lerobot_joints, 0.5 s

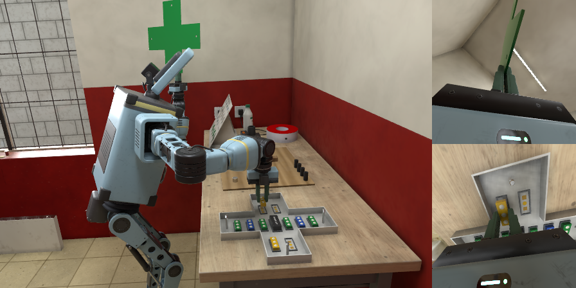R joints 104 96 -85 114 -91 87 -49, 347 -523 51, 0 -1 -100, 91 -40 0, 19. L joints 53 -11 25 137 -58 24 132, 345 343 477, 7 3 100, -87 -49 8, 4. Torso joints 440. Base. Camera -249 -1416 635, 40 86 -32, 90 -43 -5
{"right_j1.pos": 104.4, "right_j2.pos": 96.5, "right_j3.pos": -85.1, "right_j4.pos": 114.0, "right_j5.pos": -90.8, "right_j6.pos": 86.8, "right_j7.pos": -48.5, "right_grip.pos": 17, "left_j1.pos": 53.3, "left_j2.pos": -10.5, "left_j3.pos": 24.7, "left_j4.pos": 137.4, "left_j5.pos": -58.5, "left_j6.pos": 23.7, "left_j7.pos": 132.1, "left_grip.pos": 4, "t1.pos": 439.8, "forward.pos": 0.0, "left.pos": 0.0, "turn_left.pos": 0.0}

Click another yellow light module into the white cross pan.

{"right_j1.pos": 103.4, "right_j2.pos": 96.3, "right_j3.pos": -85.9, "right_j4.pos": 113.9, "right_j5.pos": -91.5, "right_j6.pos": 85.1, "right_j7.pos": -48.4, "right_grip.pos": 0, "left_j1.pos": 53.4, "left_j2.pos": -10.2, "left_j3.pos": 24.6, "left_j4.pos": 137.4, "left_j5.pos": -58.6, "left_j6.pos": 23.5, "left_j7.pos": 132.3, "left_grip.pos": 0, "t1.pos": 439.9, "forward.pos": 0.2, "left.pos": 0.1, "turn_left.pos": 0.0}
